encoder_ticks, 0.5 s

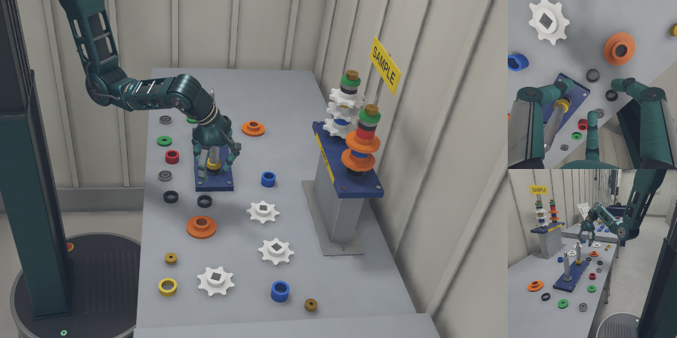R joints 46 7 108 27 -85 140, 377 -239 138, -1 1 -100, -100 3 1, 66, tips 0 -41 153, 36 21 152, -36 21 153. Torso joints 792. Base. Camera 158 -1297 995, 24 75 -62, 97 -24 9
2577,2130,3273,2358,1078,3643,66,0,-41,153,36,21,152,-36,21,153,792,0,0,2048

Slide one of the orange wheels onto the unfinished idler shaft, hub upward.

2685,2195,3042,2393,1209,3518,67,0,-42,153,36,21,153,-36,21,153,792,0,0,2048
